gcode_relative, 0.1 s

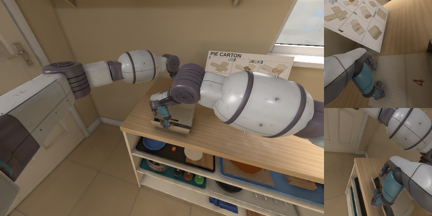R 603 213 77, -2 4 -100, 59 81 2, 31, tips 24 23 135, 24 94 137, 8 55 93. L 907 194 6, -4 10 -99, -65 75 10, 31, tips 24 -23 135, 24 -94 137, 8 -55 93. Base. Head 25 38. Camera 252 36 453, 71 33 -62, 42 -91 0

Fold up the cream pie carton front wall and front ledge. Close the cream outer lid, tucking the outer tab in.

T1 G91 G1 X-10.6 Y-0.8 Z-10.5 A-0.8 B0.9 C-0.6 S31.2
T2 G91 G1 X0.0 Y0.0 Z0.0 A0.0 B0.0 C0.0 S31.1
